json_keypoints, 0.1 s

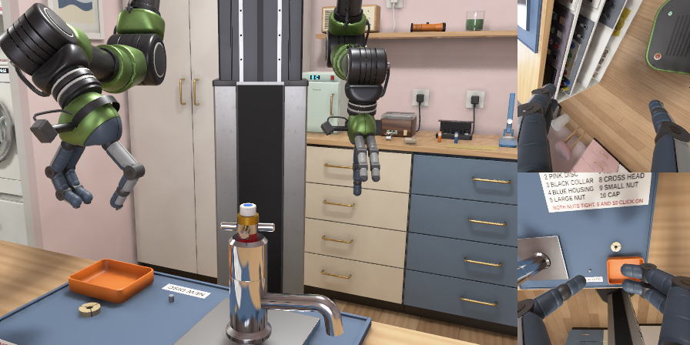R 607 -201 174, 1 4 -100, -37 -93 -4, 44, tips 0 -31 131, 12 29 132, -12 31 132. L 253 220 122, 44 0 -90, -90 0 -44, 126, tips 0 75 145, 12 -74 147, -12 -74 147. Base. Camera 1268 41 375, -97 -3 -22, -3 100 0
{"right": {"points": [605.6, -205.9, 293.6, 619.0, -171.0, 175.1, 595.3, -230.6, 172.3], "thumb": [0.0, -31.3, 131.0], "index": [11.5, 29.3, 131.6], "middle": [-11.5, 30.7, 132.0]}, "left": {"points": [200.7, 220.2, 229.7, 187.8, 219.9, 89.8, 319.1, 220.0, 154.0], "thumb": [0.0, 75.2, 145.4], "index": [11.5, -74.1, 146.5], "middle": [-11.5, -74.1, 146.5]}, "base": [0.0, 0.0, 0.000]}

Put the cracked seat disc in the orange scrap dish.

{"right": {"points": [599.1, -229.9, 234.7, 612.5, -198.2, 115.9, 589.1, -253.2, 113.6], "thumb": [0.0, -28.4, 129.7], "index": [11.5, 27.2, 130.8], "middle": [-11.5, 27.8, 130.8]}, "left": {"points": [200.9, 220.3, 229.7, 187.9, 219.9, 89.8, 319.2, 220.1, 153.9]}, "base": [0.2, 0.1, 0.000]}
